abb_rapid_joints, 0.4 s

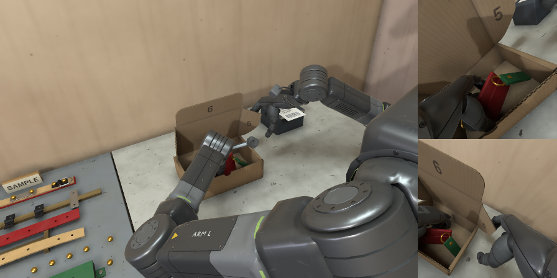R joints 32 32 -33 121 21 -88 60, 480 -147 132, 14 25 -96, 98 -20 9, 57, tips 15 15 124, 24 91 125, 6 84 125, -10 40 64, -21 40 58. L joints 55 23 -73 90 33 -61 42, 519 14 17, 2 -1 -100, -90 43 -2, 84, tips 14 3 124, 24 -97 125, 7 -95 126, -10 -40 66, -21 -39 60. Torso joints 312. Base. Camera -44 433 658, 66 -48 -58, -63 -77 -10
T_ROB_R: MoveAbsJ [32.0,31.7,-33.1,120.9,20.6,-87.7,59.7], vmax, fine, tool0;
T_ROB_R: g_MoveTo 57.2;
T_ROB_R: Set_thumb [15.4,15.5,124.5];
T_ROB_R: Set_index [23.9,91.3,125.4];
T_ROB_R: Set_middle [6.3,84.1,124.7];
T_ROB_R: Set_ring [-9.9,39.8,64.0];
T_ROB_R: Set_little [-21.2,39.6,58.0];
T_ROB_L: MoveAbsJ [55.3,22.9,-72.8,89.9,32.6,-61.0,42.1], vmax, fine, tool0;
T_ROB_L: g_MoveTo 84.0;
T_ROB_L: Set_thumb [14.2,3.2,124.2];
T_ROB_L: Set_index [24.1,-96.9,125.1];
T_ROB_L: Set_middle [6.7,-94.7,125.6];
T_ROB_L: Set_ring [-9.8,-40.5,66.3];
T_ROB_L: Set_little [-21.0,-39.3,59.8];
Set_torso [311.9];
Set_base [0.0,0.0,0.0];

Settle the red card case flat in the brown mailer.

T_ROB_R: MoveAbsJ [33.3,26.7,-37.4,121.9,15.3,-92.0,62.0], vmax, fine, tool0;
T_ROB_R: g_MoveTo 67.3;
T_ROB_R: Set_thumb [15.3,5.0,124.6];
T_ROB_R: Set_index [23.2,85.0,125.5];
T_ROB_R: Set_middle [6.4,88.4,125.2];
T_ROB_R: Set_ring [-9.9,39.9,66.3];
T_ROB_R: Set_little [-21.2,39.6,59.0];
T_ROB_L: MoveAbsJ [54.4,22.6,-73.4,88.2,32.7,-59.9,41.7], vmax, fine, tool0;
T_ROB_L: g_MoveTo 82.8;
T_ROB_L: Set_thumb [16.5,-2.7,125.3];
T_ROB_L: Set_index [24.2,-96.8,125.1];
T_ROB_L: Set_middle [6.7,-105.9,125.6];
T_ROB_L: Set_ring [-9.9,-40.6,66.2];
T_ROB_L: Set_little [-20.7,-39.3,59.8];
Set_base [0.0,0.1,0.0];
